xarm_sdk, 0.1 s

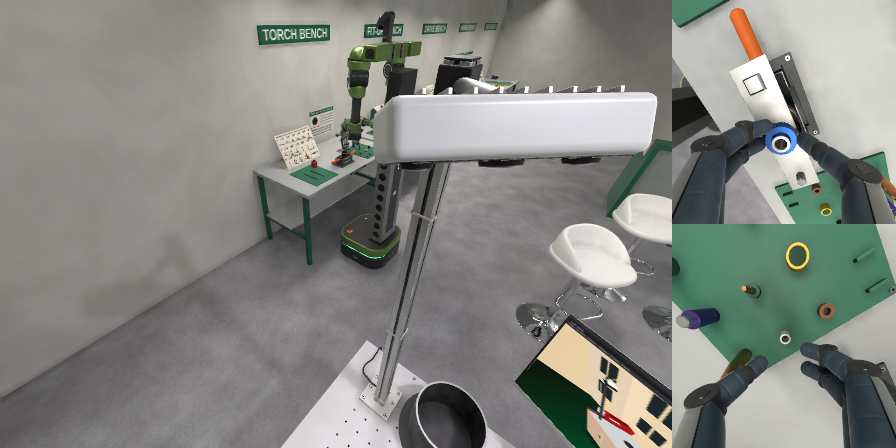R 505 -362 884, 0 0 -100, -88 48 0, 34, tips 0 -26 145, 12 26 146, -12 25 147. L 432 -100 936, 1 0 -100, 88 -48 0, 29, tips 0 22 144, 12 -21 145, -12 -27 147. Base. Camera -1061 1830 1866, 51 -62 -59, -77 -64 1
right.set_servo_cartesian([505.1, -362.2, 884.3, -179.8, 0.1, -118.4])
right.set_gripper_position(232)
right.move_thumb(0.0, -26.0, 145.2)
right.move_index(11.5, 25.8, 146.4)
right.move_middle(-11.5, 25.3, 146.6)
left.set_servo_cartesian([432.5, -100.3, 935.6, 179.8, -0.3, 61.6])
left.set_gripper_position(196)
left.move_thumb(0.0, 22.4, 143.9)
left.move_index(11.5, -20.7, 145.4)
left.move_middle(-11.5, -26.9, 147.3)
base.move(0.0, 0.0, 0.0)

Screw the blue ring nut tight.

right.set_servo_cartesian([504.9, -362.7, 884.2, -179.7, 0.0, -118.4])
right.set_gripper_position(234)
right.move_thumb(0.0, -26.8, 145.2)
right.move_index(11.5, 25.8, 146.7)
right.move_middle(-11.5, 25.7, 146.7)
left.set_servo_cartesian([432.1, -101.1, 935.9, 179.8, 0.1, 62.6])
left.set_gripper_position(246)
left.move_thumb(0.0, 27.4, 143.9)
left.move_index(11.5, -26.7, 145.4)
left.move_middle(-11.5, -30.2, 147.3)
base.move(0.1, 0.0, 0.0)
